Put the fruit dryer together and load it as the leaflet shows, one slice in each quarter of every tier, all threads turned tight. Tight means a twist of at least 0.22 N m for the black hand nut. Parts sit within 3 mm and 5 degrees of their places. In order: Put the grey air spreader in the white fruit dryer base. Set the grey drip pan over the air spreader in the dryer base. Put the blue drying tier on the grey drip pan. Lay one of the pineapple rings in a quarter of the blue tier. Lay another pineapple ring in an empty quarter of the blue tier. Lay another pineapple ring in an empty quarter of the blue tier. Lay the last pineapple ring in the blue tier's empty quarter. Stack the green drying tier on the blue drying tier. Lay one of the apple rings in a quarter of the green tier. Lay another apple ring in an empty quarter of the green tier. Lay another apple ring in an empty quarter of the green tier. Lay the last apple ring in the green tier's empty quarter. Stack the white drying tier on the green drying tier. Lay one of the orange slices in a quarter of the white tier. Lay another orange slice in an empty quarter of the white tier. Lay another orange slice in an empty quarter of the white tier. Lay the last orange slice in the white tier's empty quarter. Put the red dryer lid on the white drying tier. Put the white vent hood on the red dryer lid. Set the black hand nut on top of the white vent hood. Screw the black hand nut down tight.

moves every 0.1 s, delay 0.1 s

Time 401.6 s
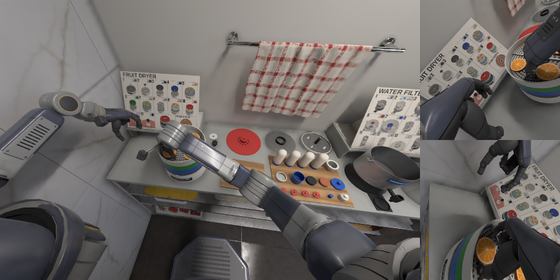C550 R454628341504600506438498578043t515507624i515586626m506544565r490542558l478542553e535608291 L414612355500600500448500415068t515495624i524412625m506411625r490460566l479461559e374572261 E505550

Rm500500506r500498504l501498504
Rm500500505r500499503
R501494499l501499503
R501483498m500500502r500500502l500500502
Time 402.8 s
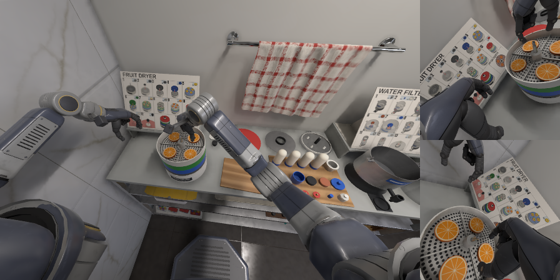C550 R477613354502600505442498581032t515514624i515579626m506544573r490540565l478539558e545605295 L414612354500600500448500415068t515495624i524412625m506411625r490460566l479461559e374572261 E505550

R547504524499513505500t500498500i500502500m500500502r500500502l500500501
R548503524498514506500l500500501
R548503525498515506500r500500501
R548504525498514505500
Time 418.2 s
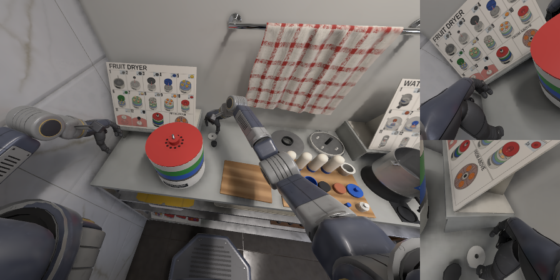C550 R501641388495600495434500575043t515507624i515587626m506543574r490540566l479539560e550597301 L404609338500600500497500400068t515495624i524412625m506411625r490460566l479461559e372565240 E505550

R501514499e500517502 L501513499e499517502
Re500511502 L501506499
R501500499
hold
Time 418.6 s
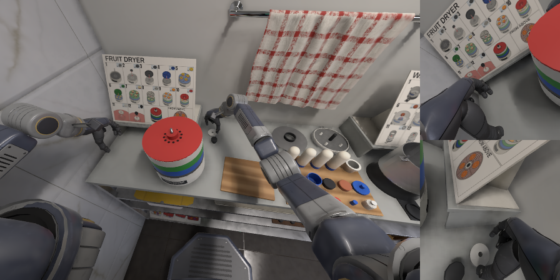C550 R501638388495600495434500575043t515507624i515587626m506543574r490540566l479539560e551597301 L404606338500600500497500400068t515495624i524412625m506411625r490460566l479461559e372565240 E505550

hold
hold
R502509496
R504516494501500501500
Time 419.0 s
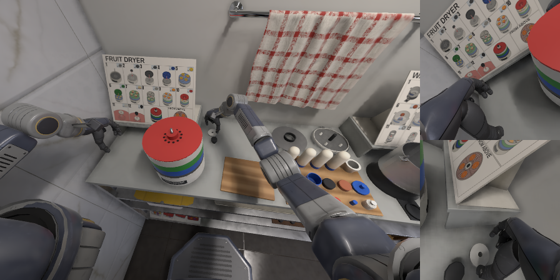C550 R501639388495600495434500575043t515507624i515587626m506543574r490540566l479539560e550598301 L404606338500600500497500400068t515495624i524412625m506411625r490460566l479461559e372565240 E505550

R504517495
R502514497
R501509498
hold
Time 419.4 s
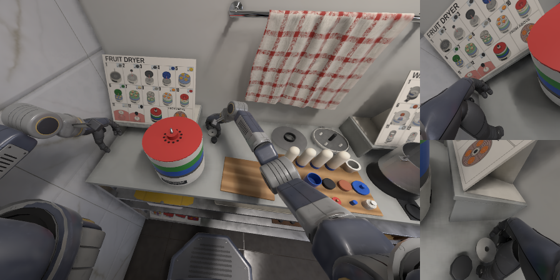C550 R502646387494600496434499575044t515506624i515587626m506543574r490540566l479539560e551601299 L404606338500600500497500400068t515495624i524412625m506411625r490460566l479461559e372565240 E505550

hold
Rt500504500i500497500
Rt500512500i500489500
Ri500489500
Rt500512500i500490500
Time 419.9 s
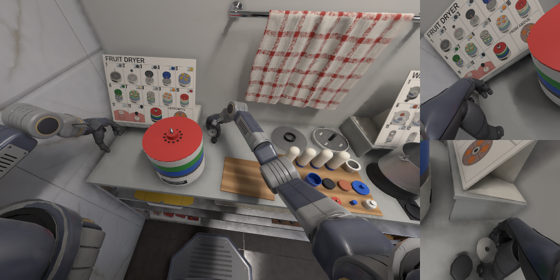C550 R502646387494600496434499575036t515511624i515580626m506543574r490540566l479539560e551601299 L404607338500600500497500400068t515495624i524412625m506411625r490460566l479461559e372565240 E505550

Rt500503500
Rt500501500i500496499m500500499
Rt500502500i500496499m500500497r500501498l500501498
Rt500504499i500494499r500500497l500500497
Rm500500497r500500497
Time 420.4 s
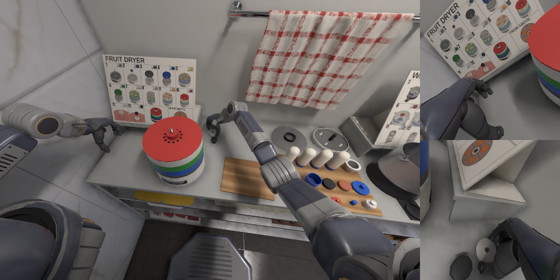C550 R502646387494600496434499575031t515513624i515576625m506544572r490540565l479539559e551601299 L404607338500600500497500400068t515495624i524412625m506411625r490460566l479461559e372565240 E505550

Ri501495500m500500497r500500497l500501498
hold
R501500499 L501498499
R501496498e500494500 L501495499e500495502
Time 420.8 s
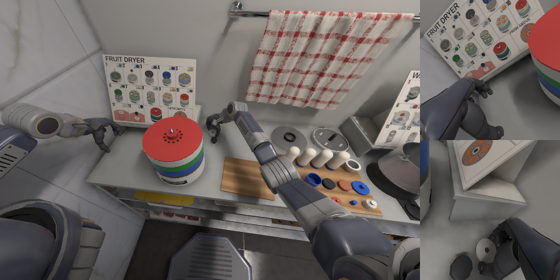C550 R502646387494600496434499575031t515513624i515575626m506544569r490540562l478540556e551601299 L404607338500600500497500400068t515495624i524412625m506411625r490460566l479461559e372565240 E505550

R501489498e500487500 L501488499e500488502
R501480499e499480501 L501481499e500482502
R500474499e499477501 L501475498e500478502
R500473499e500477502 L501473499e500477502
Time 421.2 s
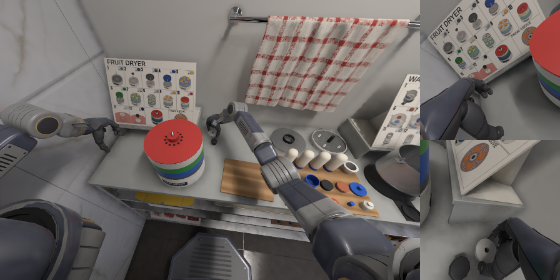C550 R502646387494600496434499575031t515513624i515575626m506544569r490540561l478540556e551602298 L404606338500600500497500400068t515495624i524412625m506411625r490460566l479461559e372565240 E505550

R501477499e500479501 L501477499e500479502
R501480499e499480500 L501481499e500482502
R501481499e499480500 L501481499e500482502
R501481498e499480500 L501480499e500481502
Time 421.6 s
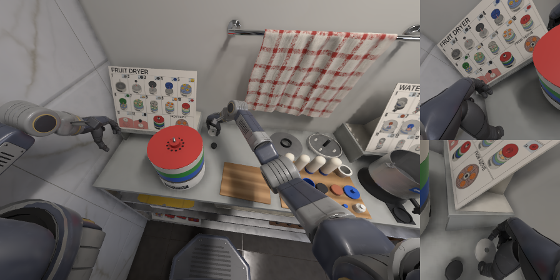C550 R502645387494600496434499575031t515513624i515575626m506544569r490540561l478540556e551601299 L404605338500600500497500400068t515495624i524412625m506411625r490460566l479461559e372564240 E505550

R501480498e499479500 L501479499e500480502
R501480499e499478501 L501481499e500481501
R501486499e499480500 L501486499e500484501
R500494499e499488500
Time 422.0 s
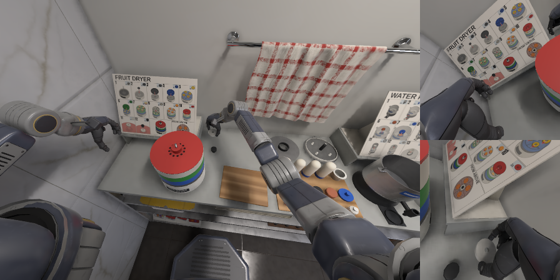C550 R502645387494600496434499575031t515513624i515575626m506544569r490540561l478540556e551601299 L404605338500600500497500400068t515495624i524412625m506411625r490460566l479461559e372565240 E505550

hold
R501499499
hold
L501498498
